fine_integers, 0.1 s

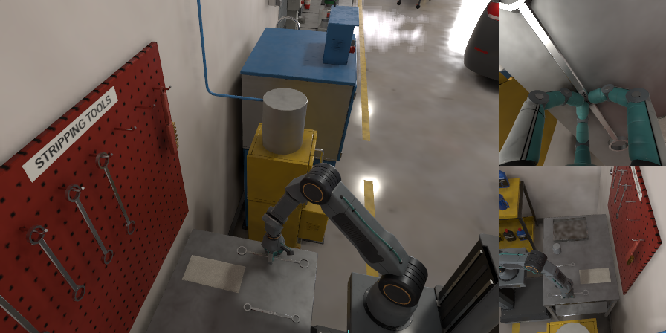R 492 -187 -2, 0 0 -100, 87 49 0, 5, tips 0 -7 131, 15 9 131, -6 3 131. Camera 395 628 1233, 17 -73 -66, -97 -23 0
49228,-18681,-239,-15817,-27098,39,452,0,-678,13090,1549,875,13064,-553,281,13082

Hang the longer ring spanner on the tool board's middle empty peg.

49288,-18688,473,-15809,-27102,46,0,0,122,12590,449,275,12364,547,-319,12182
